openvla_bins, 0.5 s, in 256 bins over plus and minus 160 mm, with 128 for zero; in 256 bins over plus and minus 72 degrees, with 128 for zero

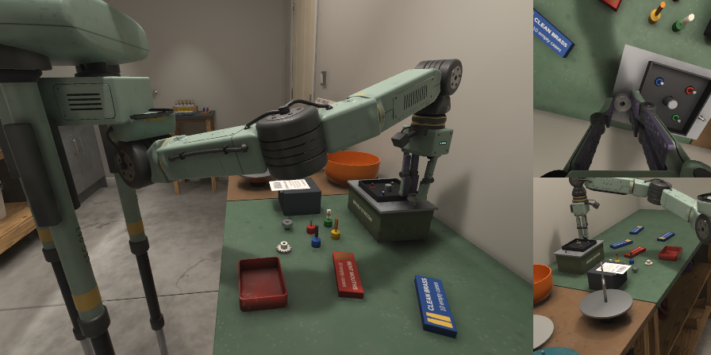R 346 30 629, 2 94 34, -36 -31 88, 25. Base. Camera 382, -2 -94 -35

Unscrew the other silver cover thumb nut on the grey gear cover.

128 128 128 128 127 127 86 128 128 128
